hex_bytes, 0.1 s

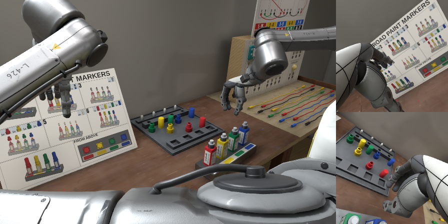R 236 375 803, 2 100 3, -47 -2 88, 28, tips 15 29 134, 26 73 135, 7 73 135, -11 43 71. L -250 256 558, 0 100 0, 61 0 -79, 104, tips 9 10 133, 25 -112 135, 7 -113 135, -11 -113 131. Base. Camera 530, 1 44 90, 100 -3 0

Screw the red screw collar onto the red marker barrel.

8768F383980980F7C9BAD800800800800800800800800800800800800800800800800800800000800800800800800800800800800800800800800800800
